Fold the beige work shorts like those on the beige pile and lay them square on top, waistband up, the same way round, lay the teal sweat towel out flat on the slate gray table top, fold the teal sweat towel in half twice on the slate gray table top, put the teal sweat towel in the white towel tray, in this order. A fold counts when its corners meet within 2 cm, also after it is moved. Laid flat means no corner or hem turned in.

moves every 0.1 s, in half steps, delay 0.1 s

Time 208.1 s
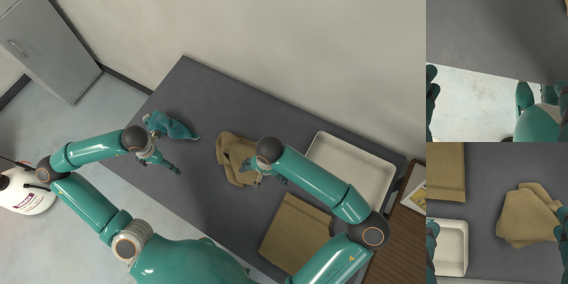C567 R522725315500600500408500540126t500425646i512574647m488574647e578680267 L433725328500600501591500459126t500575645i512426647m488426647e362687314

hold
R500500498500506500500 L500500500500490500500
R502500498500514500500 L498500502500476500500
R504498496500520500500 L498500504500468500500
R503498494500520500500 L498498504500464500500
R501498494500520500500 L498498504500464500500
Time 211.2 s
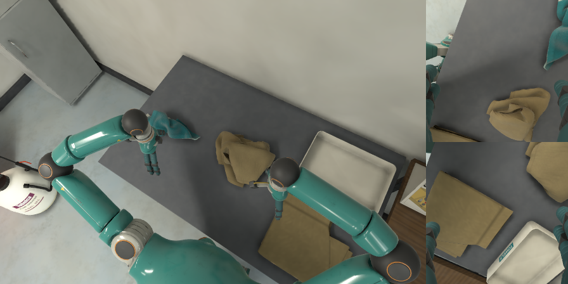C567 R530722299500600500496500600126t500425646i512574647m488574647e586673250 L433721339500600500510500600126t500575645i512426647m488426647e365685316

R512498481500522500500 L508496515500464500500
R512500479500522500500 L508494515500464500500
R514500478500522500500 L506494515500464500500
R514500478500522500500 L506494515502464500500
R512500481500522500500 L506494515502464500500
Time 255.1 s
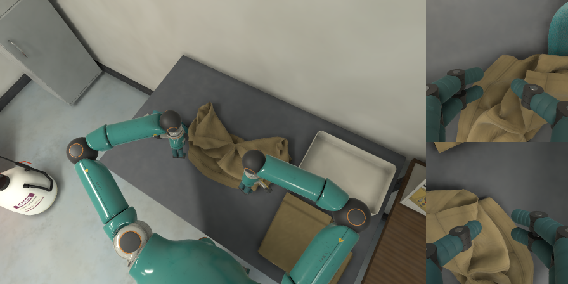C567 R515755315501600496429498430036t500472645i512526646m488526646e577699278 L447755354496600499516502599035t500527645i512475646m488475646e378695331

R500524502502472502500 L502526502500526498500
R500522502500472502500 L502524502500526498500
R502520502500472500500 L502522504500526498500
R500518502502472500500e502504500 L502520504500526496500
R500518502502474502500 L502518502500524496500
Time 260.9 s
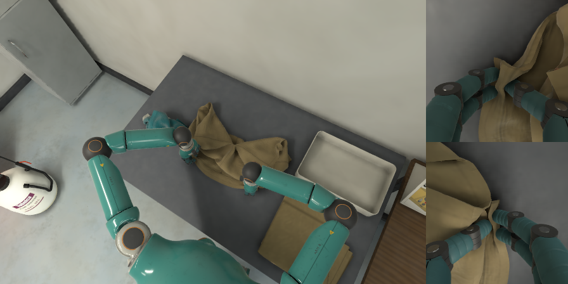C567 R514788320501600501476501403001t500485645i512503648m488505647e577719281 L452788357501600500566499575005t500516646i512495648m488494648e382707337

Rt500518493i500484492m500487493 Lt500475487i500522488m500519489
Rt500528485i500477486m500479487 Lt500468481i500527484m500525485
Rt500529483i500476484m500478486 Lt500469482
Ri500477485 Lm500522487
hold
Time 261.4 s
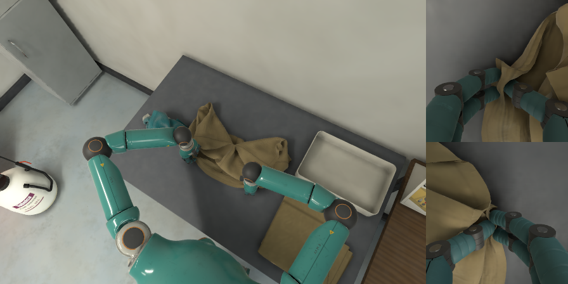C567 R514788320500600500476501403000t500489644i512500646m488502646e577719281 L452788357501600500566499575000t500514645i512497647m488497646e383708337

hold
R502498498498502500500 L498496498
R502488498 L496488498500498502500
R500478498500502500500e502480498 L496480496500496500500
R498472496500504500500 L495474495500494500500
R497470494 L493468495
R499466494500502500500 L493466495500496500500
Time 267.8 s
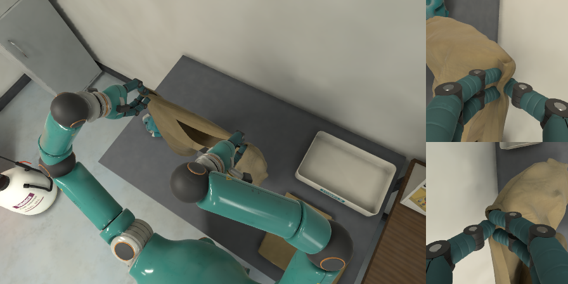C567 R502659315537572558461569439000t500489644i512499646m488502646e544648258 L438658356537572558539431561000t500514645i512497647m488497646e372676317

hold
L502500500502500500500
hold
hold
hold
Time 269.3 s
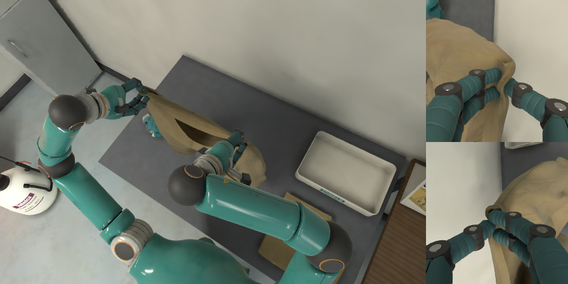C567 R502658316538571560462571441000t500489644i512499646m488502646e544647257 L438658356538571560538429559000t500514645i512497647m488497646e371676316

hold
hold
hold
hold
hold
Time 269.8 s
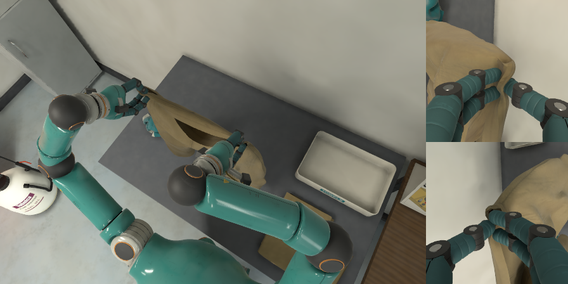C567 R502658316538571560462571441000t500489644i512499646m488502646e544647257 L438658356538571560538429559000t500514645i512497647m488497646e371676316

hold
hold
hold
hold
hold
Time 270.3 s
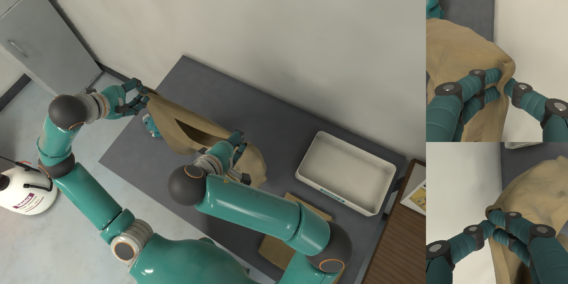C567 R502658316538571560462571441000t500489644i512499646m488502646e544647257 L438658356538571560538429559000t500514645i512497647m488497646e371676316

hold
hold
hold
hold
hold
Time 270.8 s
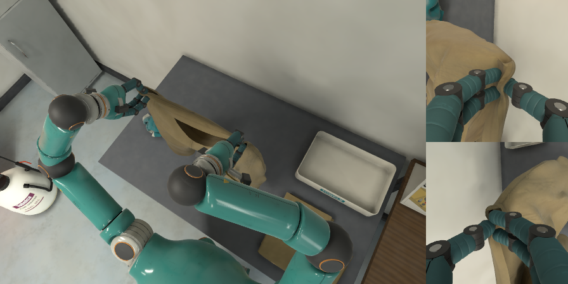C567 R502658316538571560462571441000t500489644i512499646m488502646e544647257 L438658356538571560538429559000t500514645i512497647m488497646e371676316

hold
hold
hold
hold
hold
hold
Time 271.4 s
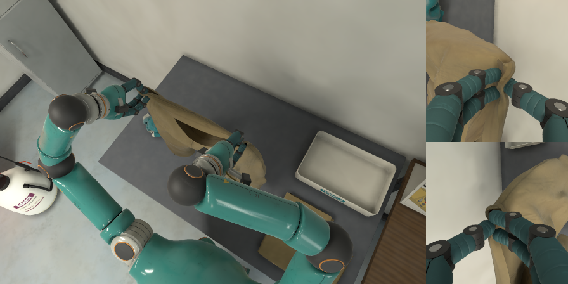C567 R502658316538571560462571441000t500489644i512499646m488502646e544647257 L438658356538571560538429559000t500514645i512497647m488497646e371676316

hold
hold
hold
hold
hold
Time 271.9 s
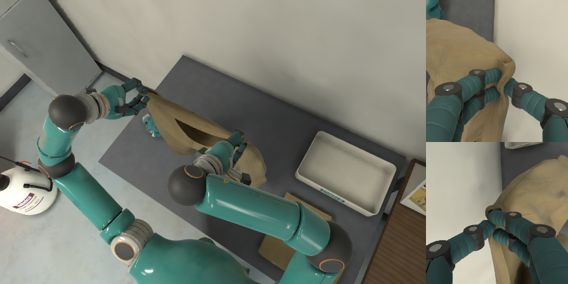C567 R502658316538571560462571441000t500489644i512499646m488502646e544647257 L438658356538571560538429559000t500514645i512497647m488497646e371676316

hold
hold
B498500500
B490501500
B478503500
B466505500
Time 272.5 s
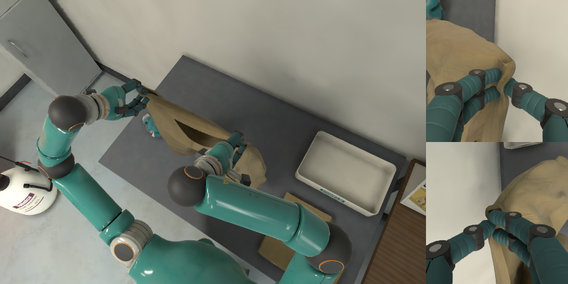C567 R501658313538571559461570440000t500489644i512499646m488502646e541647253 L437658354538571560539429559000t500514645i512497647m488497646e369676312

B456507500
B448508500
B442508501
B438509501
B436509500
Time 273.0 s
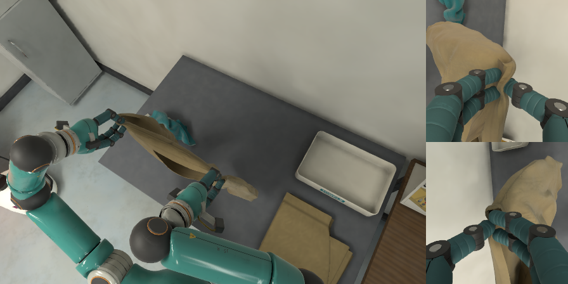C567 R484658287538571560462571441000t500489644i512499646m488502646e526647229 L421658328538571560538429559000t500514645i512497647m488497646e353676287

B438509500
B442509500
B448508500
R502500504 B455506500
B465505501
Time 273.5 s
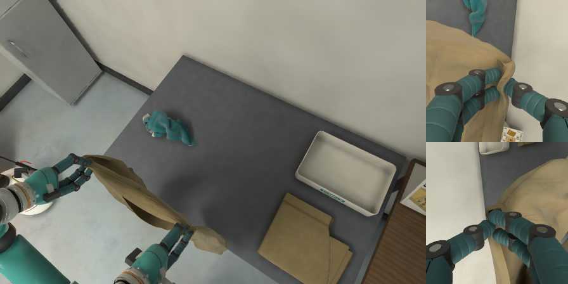C567 R467657260538570560462571441000t500489644i512499646m488502646e509647202 L403657301538570560538429559000t500514645i512497647m488497646e336676261

B476503501
B488502500
hold
hold
hold
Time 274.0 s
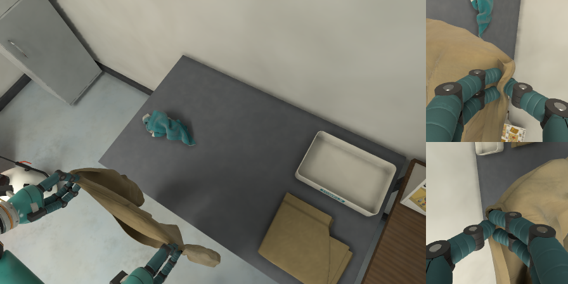C567 R464657255538571560462571441000t500489644i512499646m488502646e505647196 L400658295538570560538429559000t500514645i512497647m488497646e333676255

hold
hold
hold
hold
hold
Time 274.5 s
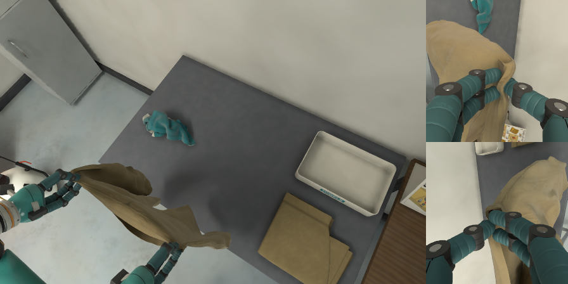C567 R464657255538571560462571441000t500489644i512499646m488502646e506647197 L400657295538570560538429559000t500514645i512497647m488497646e333676255

hold
hold
hold
L500500500
R500500500
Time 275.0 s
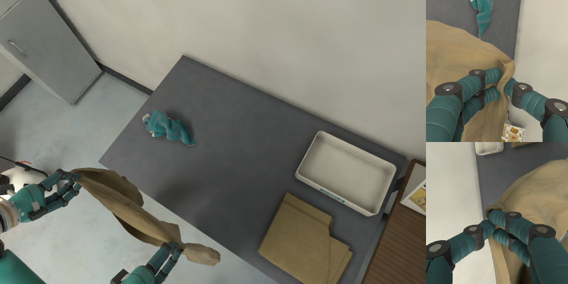C567 R464657255538571560462571441000t500489644i512499646m488502646e505647197 L400658295538570560538429559000t500514645i512497647m488497646e333676255

hold
hold
hold
hold
hold
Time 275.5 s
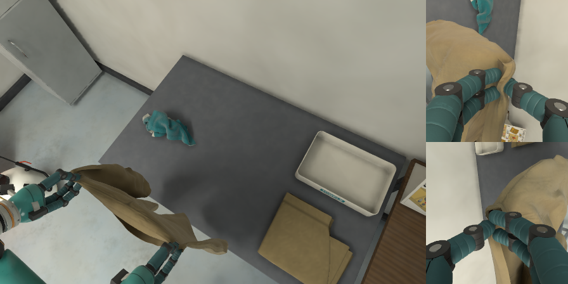C567 R464658255538571560462571441000t500489644i512499646m488502646e505647197 L400658295538570560538429559000t500514645i512497647m488497646e333676255

hold
hold
hold
hold
hold
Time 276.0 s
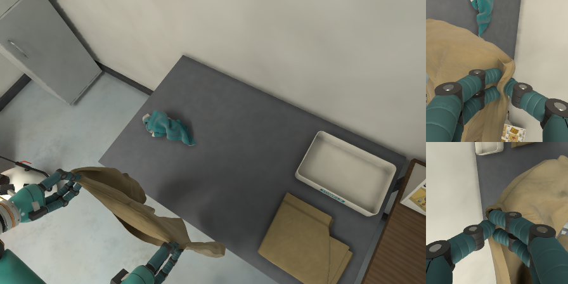C567 R464658255538571560462571441000t500489644i512499646m488502646e505647197 L400658295538571560538429559000t500514645i512497647m488497646e333676255

hold
hold
hold
hold
hold
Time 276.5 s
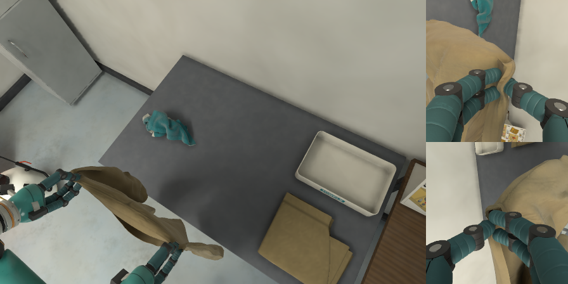C567 R464658255538571560462571441000t500489644i512499646m488502646e505647197 L400658295538570560538429559000t500514645i512497647m488497646e333676255

hold
hold
hold
hold
hold
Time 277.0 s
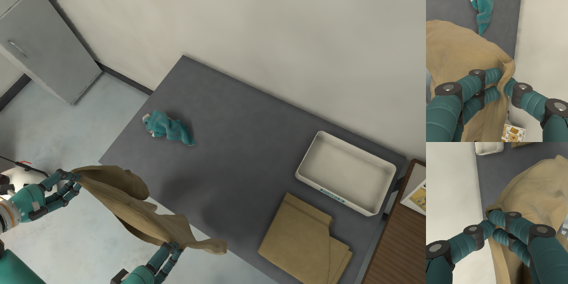C567 R464658255538571560462571441000t500489644i512499646m488502646e505647197 L400658295538570560538429559000t500514645i512497647m488497646e333676255

hold
hold
hold
hold
hold
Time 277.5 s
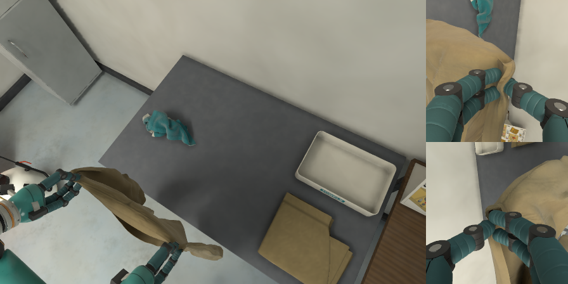C567 R464658255538571560462571441000t500489644i512499646m488502646e505647197 L400658295538571560538429559000t500514645i512497647m488497646e333676255

hold
hold
hold
hold
hold
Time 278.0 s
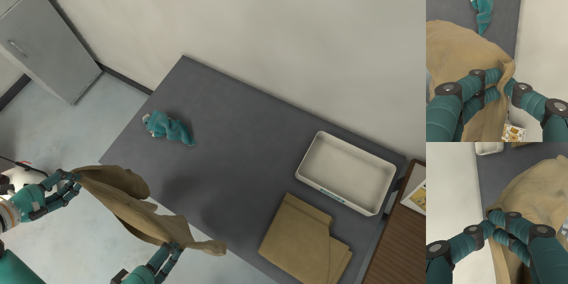C567 R464658255538571560462571441000t500489644i512499646m488502646e505647197 L400658295538570560538429559000t500514645i512497647m488497646e333676255

hold
R500508498498500502500 L500508498498500502500
R500520498495500505500 L498518498495500505500
R500526498493500505500 L498526498493500505500
R500528496493500505500 L498530498493500505500
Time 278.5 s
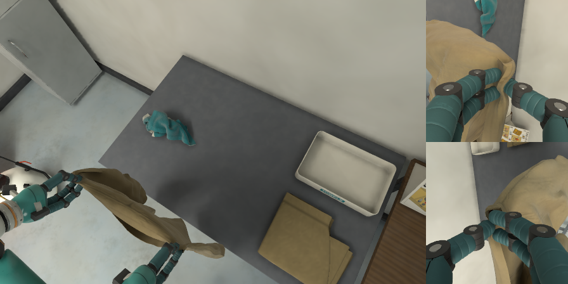C567 R464661255536574557460568438000t500489644i512499646m488502646e507649198 L400661295536574557540432562000t500514645i512497647m488497646e332677255

R498534496493500505500 L498534496493500505500
R498538496493500505500 L498538496492500503500
R497542494491500505500 L498542496492500503500
R497544494491502505500 L497542494491500505500
R497546494493502505500e513510509 L495546495491500505500
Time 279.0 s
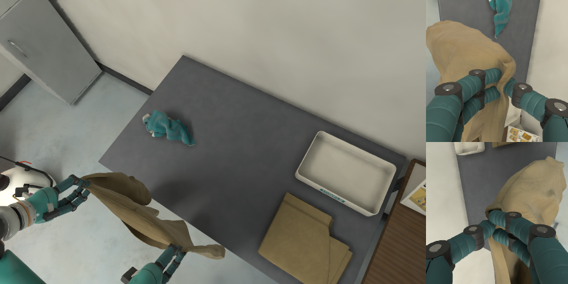C567 R463672253533579551457561433000t500489644i512499646m488502646e510652202 L399672294533579551543439567000t500514645i512497647m488497646e329681255

R497548494493500505500e515512508 L496548496493500505500
R497548494493500505500e515516510 L498550496493500505500
R500552496493500505500e516518512 L497550494493500505500
R500552496493500505500e516516512 L497550494493500505500
R498552496491500505500 L498552496493500505500
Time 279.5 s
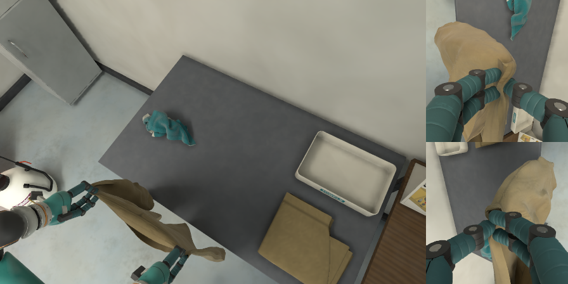C567 R462686252529584545454554429000t500489644i512499646m488502646e515656204 L398686293529584546546446571000t500513645i512497647m488497646e325685253

R498552496491500505500 L496552496493500505500
R498554496493500505500 L498552496493500505500
R500552496493500505500 L498550498491500505500
R500550498493500505500 L498550498491500505500
R500548500493500505500 L500550498493502505500
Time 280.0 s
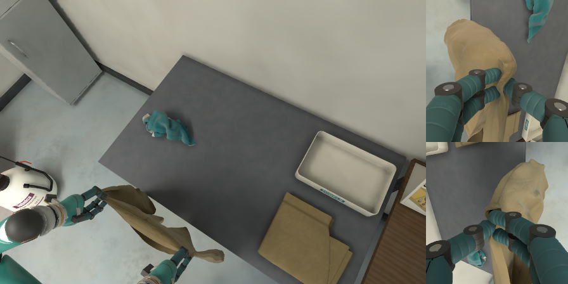C567 R462700251525588539452547426000t500489644i512499646m488502646e518661208 L398700292525588539548453574000t500513645i512497647m488497646e322688252

R500548500493500505500e511518511 L500548500492500503500
R500548500493500505500e511516509 L500546502492500503500
R502548502494500503500 L502546502495500505500
R505548505494500503500 L503548506495500505500
R507550509495500505500 L505550509494500503500
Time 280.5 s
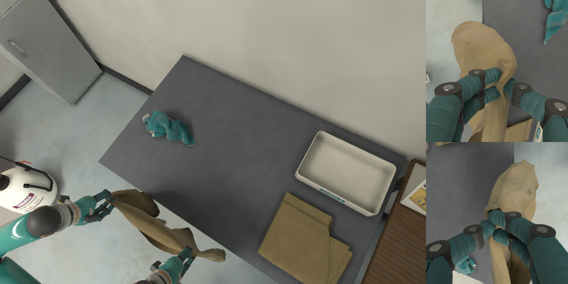C567 R462715251522592533450539423000t500489644i512499646m488502646e521668213 L398715292521592533550461577000t500513645i512497647m488497646e320691251

R510552513495500505500 L507552511494500503500
R510552515494500503500 L510552513494500503500
R512552517494500503500 L510552517495500505500
R512554519495500505500e515528510 L510552519495500505500
R514554520495500505500 L512552521494500503500
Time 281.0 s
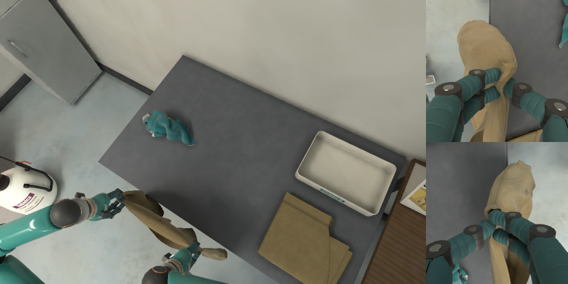C567 R464728255518594528449534421000t500489644i512499646m488502646e525675216 L400728296518594528551467579000t500513645i512497647m488497646e322692253

R514552520494500503500 L515552522496500502500
R515552522494500503500 L515552524496500504500
R517552524495500505500 L515550524495500505500e523502524
R519550526495500505500 L517548526494500503500
R519546526494500503500 L517546526494500503500
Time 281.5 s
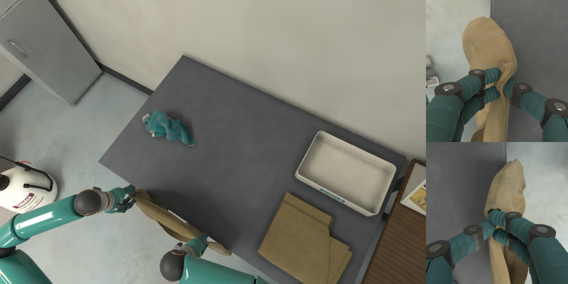C567 R469744262514596522448527419000t500489644i512499646m488502646e530687220 L405744303514596523552473581000t500513645i512497647m488497646e328694260

R517544526494500503500 L515546526494500503500
R517544528494500503500e509524505 L515542528496500502500
R517540528495500505500 L517540528495500505500
R517538526496500504500 L517536526495500505500
R519534526496500502500 L517534526494500503500
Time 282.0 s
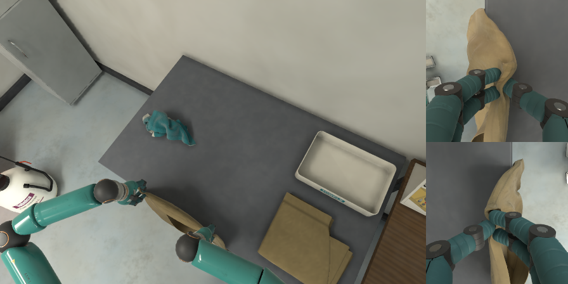C567 R474756270511598517447520418000t500489644i512499646m488502646e532695222 L410756310511598517553480582000t500513645i512496647m488497646e335697268

R519530526494500503500 L517530526496500502500
R517528526 L515528528
R519526528 L518524530
R522524532 L520524532
R522524534 L522524534
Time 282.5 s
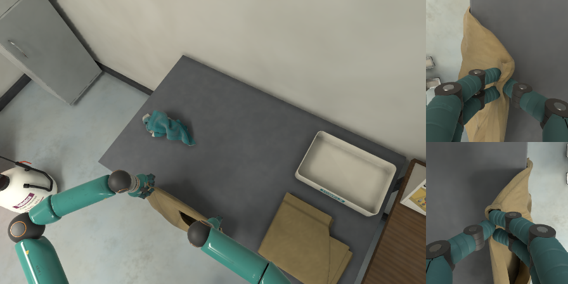C567 R479764278509598514447517417000t500489644i512499646m488502646e532701223 L415764318510598515554482583000t500513645i512496647m488497646e343701274

R524524537 L522524538
R527524539 L523524542e539508520
R527522541 L525522541
R527520541e493512507 L527518543
R529520541e491508507 L527520543
